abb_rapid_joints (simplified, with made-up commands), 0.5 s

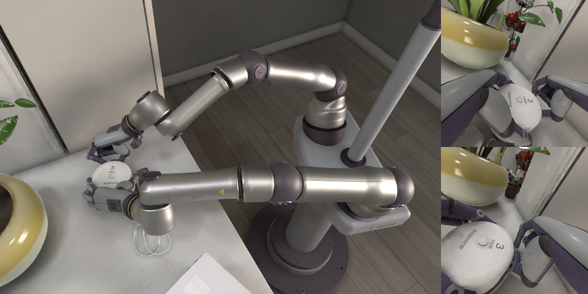R joints -21 63 55 -57 36 76, 783 -33 25, 18 22 -96, 94 -31 10, 0, tips 17 40 113, 24 61 114, 6 32 78, -11 28 70. L joints -7 63 37 35 41 1, 768 35 45, 1 -82 -57, -100 -2 1, 104, tips 15 9 136, 28 -114 137, 5 -110 139, -17 -108 135. Camera 600 576 852, -15 -59 -79, -98 20 3
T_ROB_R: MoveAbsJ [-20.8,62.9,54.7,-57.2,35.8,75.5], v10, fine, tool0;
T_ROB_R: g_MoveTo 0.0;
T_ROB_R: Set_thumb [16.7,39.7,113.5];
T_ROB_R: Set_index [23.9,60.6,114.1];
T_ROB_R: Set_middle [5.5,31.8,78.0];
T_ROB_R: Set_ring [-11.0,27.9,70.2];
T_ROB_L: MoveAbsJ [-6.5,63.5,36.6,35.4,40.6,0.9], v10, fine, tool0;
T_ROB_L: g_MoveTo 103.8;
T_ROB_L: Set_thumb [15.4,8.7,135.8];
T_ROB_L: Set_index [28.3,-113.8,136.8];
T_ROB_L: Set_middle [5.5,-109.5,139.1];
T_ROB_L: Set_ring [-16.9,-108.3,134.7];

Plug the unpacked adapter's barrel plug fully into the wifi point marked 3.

T_ROB_R: MoveAbsJ [-21.2,63.5,53.6,-56.8,36.4,75.2], v10, fine, tool0;
T_ROB_R: g_MoveTo 0.1;
T_ROB_R: Set_thumb [19.3,50.8,106.3];
T_ROB_R: Set_index [22.9,49.6,107.0];
T_ROB_R: Set_middle [5.5,31.8,79.0];
T_ROB_R: Set_ring [-11.0,28.0,69.8];
T_ROB_L: MoveAbsJ [-6.8,63.5,36.7,34.7,40.5,1.7], v10, fine, tool0;
T_ROB_L: g_MoveTo 90.7;
T_ROB_L: Set_thumb [17.4,-10.3,139.8];
T_ROB_L: Set_index [34.3,-102.0,139.7];
T_ROB_L: Set_middle [4.5,-98.6,138.9];
T_ROB_L: Set_ring [-21.9,-106.3,134.5];
